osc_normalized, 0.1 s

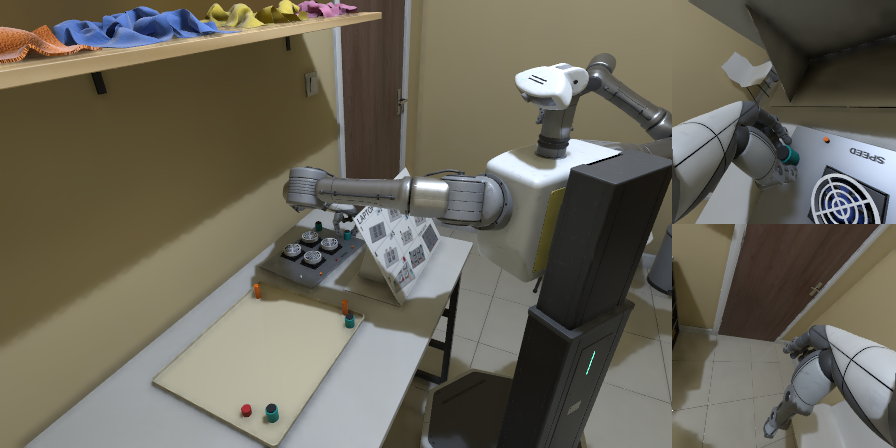R 427 -523 362, 0 0 -100, 100 0 0, 104, tips 9 -10 133, 25 112 135, 7 113 135, -11 113 131. L 622 251 40, 0 0 -100, 15 99 0, 32, tips 15 -26 134, 26 -74 135, 7 -75 135, -11 -43 71. Base. Camera -539 856 819, 78 -38 -49, -46 -89 -5

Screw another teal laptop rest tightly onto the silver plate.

[0.000, 0.000, 0.000, 0.000, 0.000, 0.000, -1.00, 0.000, 0.000, 0.000, 0.000, 0.000, 0.000, 0.000, 0.000, 0.000, 0.000, 0.000, 0.000, 0.002, -0.004, 0.000, 0.000, 0.000, 0.000, 0.54, 0.003, -0.022, 0.000, 0.000, 0.009, 0.000, 0.000, 0.009, 0.000, 0.000, 0.000, 0.000, 0.000, 0.000, 0.000]
